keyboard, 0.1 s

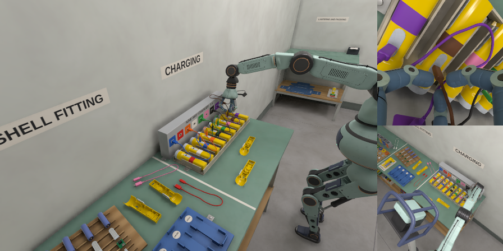R 227 600 1099, -9 97 -23, -48 -24 -84, 17, tips 0 -17 132, 14 8 132, -14 9 132. Base. Camera 679, -2 53 85, 100 4 0

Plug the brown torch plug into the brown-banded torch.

> z5
